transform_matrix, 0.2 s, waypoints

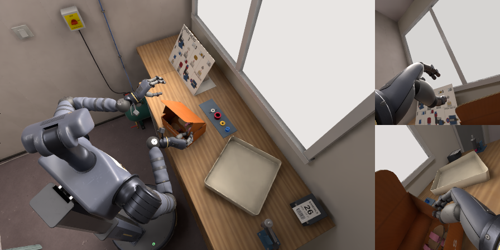R 517 -91 135, 94 1 -34, -1 -100 -6, 0, tips 14 40 124, 24 52 125, 6 52 125, -10 43 56, -22 42 51. L 569 136 330, 81 -39 -45, -49 -1 -87, 55, tips 15 -12 125, 24 -82 126, 6 -82 126, -10 -40 66, -21 -39 59. Base. Camera 61 -441 1223, 39 31 -86, 60 -80 -2
right matrix: 0.341 -0.015 0.940 0.517 -0.058 -0.998 0.005 -0.091 0.938 -0.056 -0.342 0.135; gripper: 0.000; thumb: 0.014 0.040 0.124; index: 0.024 0.052 0.125; middle: 0.006 0.052 0.125; ring: -0.010 0.043 0.056; little: -0.022 0.042 0.051
left matrix: -0.330 -0.490 0.807 0.569 -0.922 -0.014 -0.386 0.136 0.201 -0.872 -0.447 0.330; gripper: 0.055; thumb: 0.015 -0.012 0.125; index: 0.024 -0.082 0.126; middle: 0.006 -0.082 0.126; ring: -0.010 -0.040 0.066; little: -0.021 -0.039 0.059
base: 0.000 0.000 0.000

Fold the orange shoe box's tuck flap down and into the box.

right matrix: 0.350 -0.012 0.937 0.518 -0.056 -0.998 0.008 -0.091 0.935 -0.056 -0.350 0.133; thumb: 0.019 0.062 0.116; index: 0.021 0.043 0.122; middle: 0.006 0.044 0.121; ring: -0.010 0.043 0.055
left matrix: -0.335 -0.489 0.806 0.566 -0.923 -0.004 -0.385 0.106 0.191 -0.872 -0.450 0.336; little: -0.022 -0.039 0.059
